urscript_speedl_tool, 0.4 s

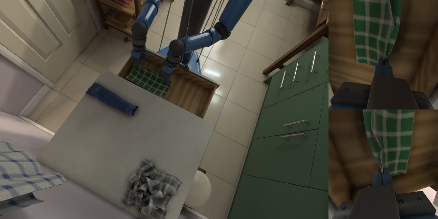R -95 805 525, -10 96 -26, -36 -28 -89, 6. L 75 804 441, -14 96 -24, 51 28 82, 3. Base. Camera 1521, 8 95 30, 100 -8 0

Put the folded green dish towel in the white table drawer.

speedl(in_tool([0.002, -0.021, 0.008, 0.07, -0.01, 0.00]), a=5) # right
rq_move(236) # right
speedl(in_tool([0.000, 0.019, 0.009, -0.06, -0.01, 0.00]), a=5) # left
rq_move(241) # left
set_base([0.000, 0.000, 0.000])
